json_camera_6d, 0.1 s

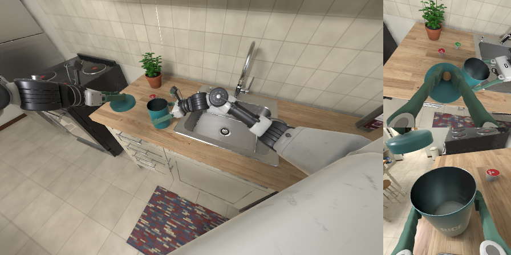R -175 -77 692, -86 14 49, 23 -75 62, 124. L -318 -138 563, 30 -22 93, 93 28 -24, 19. Camera 555, 0 -64 -77
{"right": {"position": [-0.175, -0.077, 0.692], "rotation": [-0.455, -0.648, -0.611, 0.229, -0.748, 0.623], "gripper": 0.124}, "left": {"position": [-0.318, -0.138, 0.563], "rotation": [0.211, -0.934, -0.288, 0.930, 0.283, -0.236], "gripper": 0.019}}

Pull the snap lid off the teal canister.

{"right": {"position": [-0.167, -0.101, 0.662], "rotation": [-0.458, -0.647, -0.610, 0.229, -0.748, 0.623], "gripper": 0.124}, "left": {"position": [-0.318, -0.138, 0.562], "rotation": [0.211, -0.934, -0.288, 0.930, 0.283, -0.235], "gripper": 0.000}}
